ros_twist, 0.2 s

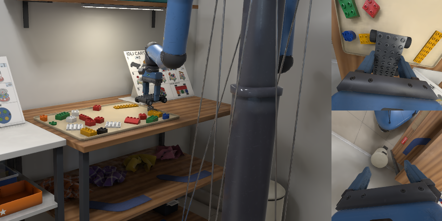R 325 -303 145, 0 0 -100, 34 94 0, 94. L 471 187 81, 0 1 -100, 90 44 0, 63. Base. Camera -1282 786 487, 90 -35 -25, -35 -94 4

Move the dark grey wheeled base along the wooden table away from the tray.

right_twist: {linear: {x: 0.000, y: 0.000, z: 0.000}, angular: {x: 0.00, y: 0.00, z: 0.00}}
right_gripper: {position: 0.094}
left_twist: {linear: {x: -0.058, y: -0.275, z: -0.032}, angular: {x: -0.02, y: -0.02, z: -0.03}}
left_gripper: {position: 0.053}
cmd_vel: {linear: {x: 0.000, y: 0.000}, angular: {z: 0.00}}
